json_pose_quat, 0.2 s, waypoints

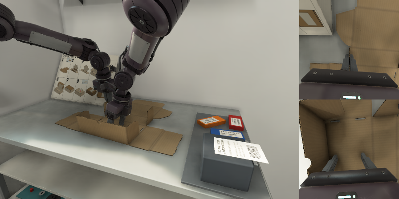R 465 -20 797, -1 26 -97, 100 5 0, 74. L 585 108 838, 17 0 -98, 5 -100 1, 2. Base. Camera -5 -414 1123, 84 43 -33, 46 -89 0
{"right": {"position": [0.465, -0.020, 0.797], "rotation": [0.095, -0.681, -0.720, -0.091], "gripper": 0.074}, "left": {"position": [0.585, 0.108, 0.838], "rotation": [0.001, 0.996, 0.025, 0.087], "gripper": 0.002}, "base": [0.000, 0.000, 0.000]}

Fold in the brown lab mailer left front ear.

{"right": {"position": [0.466, -0.021, 0.790], "rotation": [0.093, -0.683, -0.719, -0.091]}, "left": {"position": [0.576, 0.108, 0.841], "rotation": [-0.001, 0.995, 0.025, 0.092], "gripper": 0.000}}
